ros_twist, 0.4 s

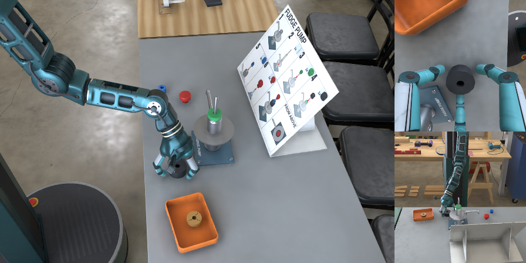R 452 -235 819, 0 0 -100, -51 86 0, 70, tips 0 -43 152, 38 22 153, -38 22 153. Base. Camera 231 -889 1817, 25 59 -77, 93 -37 2

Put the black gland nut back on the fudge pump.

twist: {linear: {x: -0.001, y: -0.001, z: -0.002}, angular: {x: 0.00, y: 0.00, z: -0.02}}
gripper: {position: 0.048}
thumb: {thumb_x: 0.000, thumb_y: 0.033, thumb_z: 0.001}
index: {index_x: -0.028, index_y: -0.016, index_z: 0.001}
middle: {middle_x: 0.030, middle_y: -0.016, middle_z: 0.001}
cmd_vel: {linear: {x: 0.000, y: 0.000}, angular: {z: 0.000}}
